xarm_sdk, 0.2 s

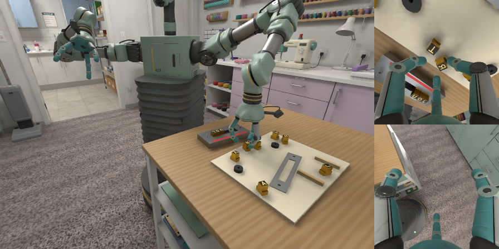R 419 -220 1070, 61 31 -73, 10 -95 -31, 142, tips 0 -82 147, 71 41 147, -71 41 147. L 380 448 823, -1 0 -100, 82 57 0, 48, tips 0 32 147, 28 -16 147, -28 -16 147. Base. Camera 995 443 1166, -85 -31 -43, -34 94 -1
right.set_servo_cartesian([419.0, -220.4, 1069.7, -157.1, -37.2, -8.2])
right.set_gripper_position(850)
right.move_thumb(0.0, -81.8, 146.7)
right.move_index(70.7, 40.8, 146.7)
right.move_middle(-70.7, 40.8, 146.7)
left.set_servo_cartesian([380.5, 448.1, 822.9, -179.8, -0.2, 124.5])
left.set_gripper_position(289)
left.move_thumb(0.0, 32.3, 146.6)
left.move_index(27.6, -16.1, 146.7)
left.move_middle(-27.8, -16.0, 146.8)
base.move(0.0, 0.0, 0.0)

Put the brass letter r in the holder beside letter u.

right.set_servo_cartesian([418.7, -220.5, 1069.8, -157.0, -37.3, -8.3])
left.set_servo_cartesian([380.0, 448.2, 823.1, -179.8, -0.2, 124.6])
left.set_gripper_position(279)
left.move_thumb(0.0, 30.3, 146.6)
left.move_index(25.6, -15.2, 146.7)
left.move_middle(-25.9, -15.0, 146.8)
